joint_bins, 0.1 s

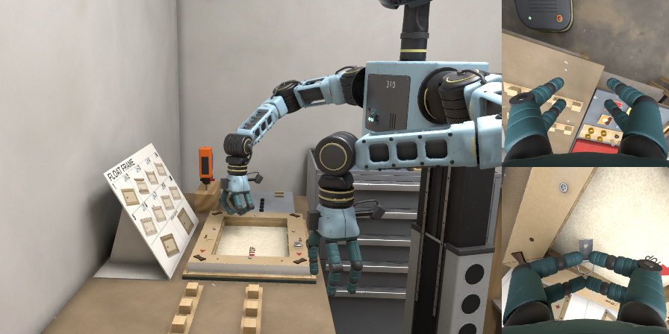R joints 72 65 -101 106 -106 63 116, 430 -289 40, 5 4 -100, -33 95 2, 5, tips 19 -10 110, 19 12 110, -19 6 107, -19 -7 107. L joints 66 81 -79 119 -99 81 129, 391 336 137, 0 0 -100, 0 100 0, 59, tips 18 38 131, 19 -38 131, -19 -38 131, -19 38 131. Torso joints 807. Base. Camera 716 1031 503, -24 -95 -22, -97 24 1

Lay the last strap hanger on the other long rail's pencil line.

128 111 130 115 131 128 106 0 128 128 128 128 128 128 128 128 128 128 128 128 128 128 128 128 128 128 128 136 128 128 128 128 128 128 128 128 128 128 128 128 128 128 128 128
